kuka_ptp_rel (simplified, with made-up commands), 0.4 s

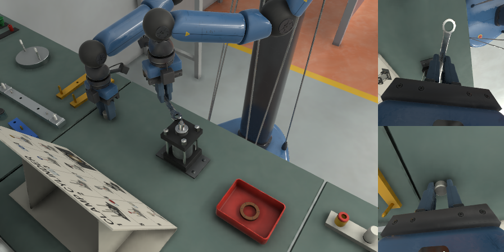R joints 6 20 64 0 -82 -6, 554 -261 865, 3 0 -100, 0 100 0, 27. L joints -36 22 81 0 -103 98, 478 -75 983, 1 0 -100, -88 47 -1, 13. Torso joints 827. Base. Camera 977 390 1599, -54 -41 -74, -59 80 -1

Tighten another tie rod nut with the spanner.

R: PTP_REL {A1 0.19, A2 0.04, A3 -0.14, A4 0.10, A5 0.09, A6 -0.20}
R: GRIP(0.4)
L: PTP_REL {A1 -0.05, A2 -1.58, A3 2.26, A4 -0.07, A5 -0.76, A6 -6.33}
L: GRIP(0.2)
